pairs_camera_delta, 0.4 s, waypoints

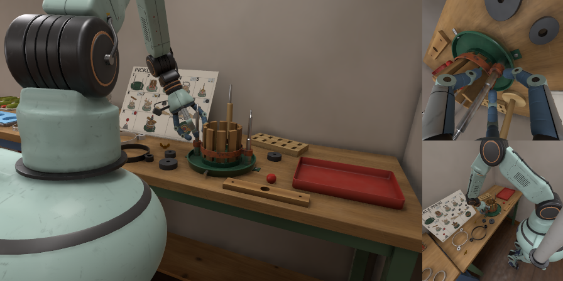R -51 -25 920, 44 89 9, -4 -8 100, 45, tips 0 -31 146, 26 15 146, -27 16 146. Base. Camera 366, 2 -95 -32

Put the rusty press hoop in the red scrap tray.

position x=+0 y=+25 z=+8 rotation rx=+0.1 ry=-0.1 rz=+0.0 grip=+1 thumb thumb_x=+0 thumb_y=+0 thumb_z=+0 index index_x=+0 index_y=+1 index_z=+0 middle middle_x=+0 middle_y=-1 middle_z=+0 | base forward=+0 left=+0 turn_left=+0.0
